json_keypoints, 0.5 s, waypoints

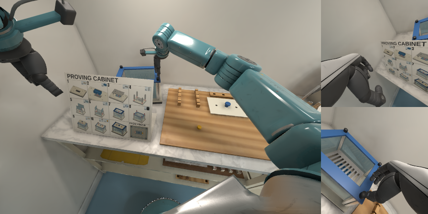R 692 -229 205, 0 0 -100, 96 -27 0, 30, tips 15 24 124, 24 69 126, 6 70 126. L 458 140 344, 0 0 -100, -82 -58 0, 30, tips 16 -16 107, 16 -78 107, 6 -44 74. Base. Head -22 46. Camera 158 -30 506, 65 -26 -72, -37 -93 0
{"right": {"points": [692.2, -228.9, 325.5, 667.9, -221.7, 205.5, 716.4, -235.3, 205.5], "thumb": [14.5, 24.1, 124.3], "index": [24.2, 69.2, 125.8], "middle": [6.4, 69.8, 125.8]}, "left": {"points": [458.5, 140.3, 464.2, 437.9, 125.3, 344.3, 478.8, 154.1, 344.1], "thumb": [16.0, -15.7, 107.0], "index": [16.0, -77.8, 107.4], "middle": [6.1, -43.7, 74.2]}, "base": [0.0, 0.0, 0.000], "head": [-0.381, 0.798]}

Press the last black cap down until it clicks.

{"right": {"points": [693.4, -228.8, 310.2, 669.2, -221.7, 190.2, 718.0, -235.4, 190.2], "thumb": [14.7, 23.9, 124.3], "index": [24.3, 69.2, 125.8], "middle": [6.4, 69.9, 125.8]}, "left": {"points": [457.9, 140.6, 463.3, 437.5, 125.6, 343.4, 478.8, 153.8, 343.3], "thumb": [16.1, -15.6, 107.0], "index": [15.7, -77.7, 107.3], "middle": [6.1, -43.5, 73.5]}, "base": [-0.2, 0.0, 0.000]}
